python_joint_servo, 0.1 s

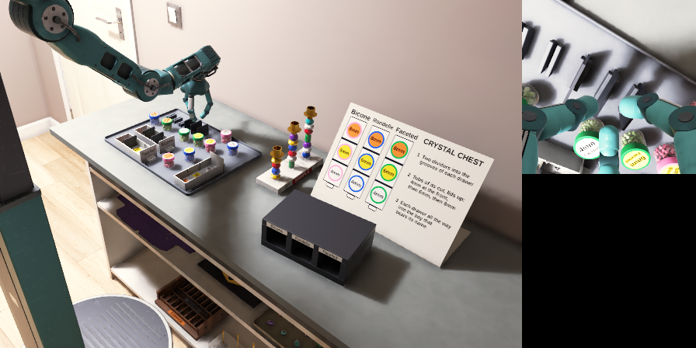R joints -3 39 58 40 -93 97, 587 96 925, 0 0 -100, -1 -100 0, 22, tips 0 -20 153, 17 10 152, -16 10 152. Torso joints 765. Base. Camera -388 -1073 1728, 62 54 -57, 68 -74 3
arm.servo_j([-0.050, 0.683, 1.018, 0.699, -1.631, 1.699])
arm.gripper.move(0.022)
arm.move_thumb(0.000, -0.020, 0.153)
arm.move_index(0.017, 0.010, 0.152)
arm.move_middle(-0.016, 0.010, 0.152)
torso.move(0.765)
base.move(0.000, 0.000, 0.000)

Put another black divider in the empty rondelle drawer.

arm.servo_j([-0.052, 0.685, 0.995, 0.698, -1.614, 1.687])
arm.gripper.move(0.023)
arm.move_middle(-0.017, 0.009, 0.152)
base.move(0.000, 0.000, 0.001)
